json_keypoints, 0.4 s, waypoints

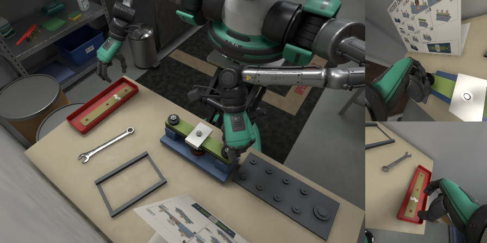R 401 -338 953, -1 1 -100, 98 -20 -1, 54, tips 15 12 125, 24 81 125, 7 81 125, -10 40 66, -22 39 60. L 442 179 953, -1 0 -100, -69 -73 1, 4, tips 18 -32 107, 18 -60 109, 6 -44 67, -10 -40 59, -21 -40 54. Base. Camera 772 282 1542, -46 -38 -80, -60 80 -3
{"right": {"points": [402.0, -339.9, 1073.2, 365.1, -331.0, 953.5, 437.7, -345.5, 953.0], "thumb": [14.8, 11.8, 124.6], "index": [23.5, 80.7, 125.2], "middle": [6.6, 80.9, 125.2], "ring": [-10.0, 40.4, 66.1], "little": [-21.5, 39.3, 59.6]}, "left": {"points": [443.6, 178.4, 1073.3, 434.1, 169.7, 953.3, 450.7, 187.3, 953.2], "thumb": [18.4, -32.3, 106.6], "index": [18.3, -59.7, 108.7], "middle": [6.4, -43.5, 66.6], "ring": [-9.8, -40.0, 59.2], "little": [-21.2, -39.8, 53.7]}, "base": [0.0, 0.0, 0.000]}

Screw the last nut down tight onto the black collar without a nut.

{"right": {"points": [402.4, -340.1, 1073.3, 365.6, -331.3, 953.6, 437.9, -345.7, 953.0], "thumb": [14.9, 12.5, 124.6], "index": [23.5, 80.9, 125.2], "middle": [6.6, 81.0, 125.2], "ring": [-10.1, 40.4, 65.4], "little": [-21.4, 39.4, 59.2]}, "left": {"points": [445.1, 178.2, 1072.9, 434.5, 175.2, 953.0, 453.2, 182.4, 952.8], "thumb": [20.2, -53.9, 93.9], "index": [22.8, -37.6, 93.4], "middle": [6.4, -44.1, 63.3], "ring": [-9.8, -41.4, 56.5], "little": [-21.3, -41.2, 51.6]}, "base": [-0.1, 0.0, 0.000]}
